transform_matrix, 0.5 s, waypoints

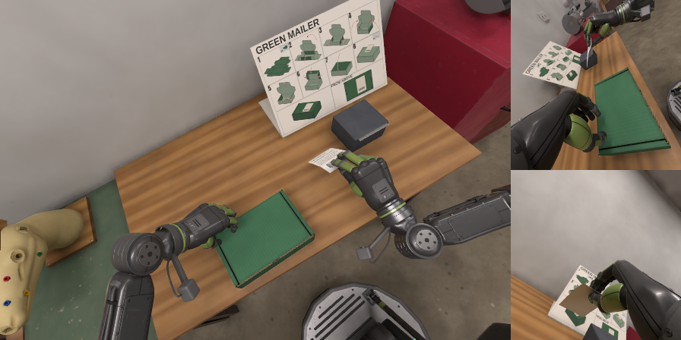R 459 -182 176, 88 -11 -47, 47 -6 88, 0, tips 15 41 124, 23 52 125, 6 53 125, -10 43 56, -22 42 51. L 505 134 142, 0 -5 -100, -17 99 -5, 30, tips 15 -24 124, 21 -69 125, 4 -69 125, -13 -70 122, -27 -72 109. Base. Camera 291 74 729, 46 -15 -88, -58 -80 -17
right matrix: 0.120 0.466 0.877 0.459 0.993 -0.059 -0.105 -0.182 0.002 0.883 -0.469 0.176; gripper: 0.000; thumb: 0.015 0.041 0.124; index: 0.023 0.052 0.125; middle: 0.006 0.053 0.125; ring: -0.010 0.043 0.056; little: -0.022 0.042 0.051
left matrix: -0.986 -0.166 0.000 0.505 -0.166 0.985 -0.047 0.134 0.008 -0.046 -0.999 0.142; gripper: 0.030; thumb: 0.015 -0.024 0.124; index: 0.021 -0.069 0.125; middle: 0.004 -0.069 0.125; ring: -0.013 -0.070 0.122; little: -0.027 -0.072 0.109
base: 0.000 0.000 0.000

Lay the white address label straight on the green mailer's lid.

right matrix: 0.086 0.465 0.881 0.447 0.996 -0.041 -0.076 0.016 0.001 0.884 -0.467 0.173; thumb: 0.016 0.050 0.121; index: 0.022 0.047 0.123; middle: 0.006 0.048 0.123; little: -0.021 0.042 0.051
left matrix: -0.986 -0.166 0.000 0.505 -0.166 0.985 -0.047 0.137 0.008 -0.047 -0.999 0.143; thumb: 0.015 -0.025 0.125; middle: 0.004 -0.070 0.125
